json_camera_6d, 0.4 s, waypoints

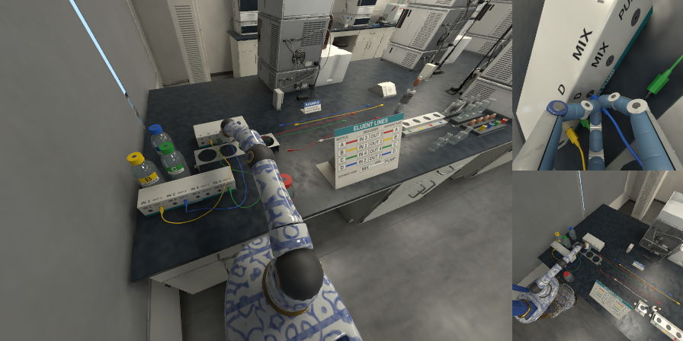R -184 -196 1059, -21 6 98, 26 97 0, 1, tips 0 -4 139, 10 3 143, -11 3 143. Base. Camera 718, 0 -66 -75
{"arm": {"position": [-0.184, -0.196, 1.059], "rotation": [0.943, -0.255, 0.214, 0.262, 0.965, -0.004], "gripper": 0.001, "thumb": [0.000, -0.004, 0.139], "index": [0.010, 0.003, 0.143], "middle": [-0.011, 0.003, 0.143]}, "base": [0.000, 0.000, 0.000]}

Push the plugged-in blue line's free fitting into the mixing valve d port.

{"arm": {"position": [-0.186, -0.201, 1.066], "rotation": [0.943, -0.253, 0.216, 0.247, 0.968, 0.053], "gripper": 0.017, "thumb": [0.000, 0.008, 0.130], "index": [-0.018, -0.010, 0.118], "middle": [0.017, -0.010, 0.119]}, "base": [0.000, 0.000, 0.000]}
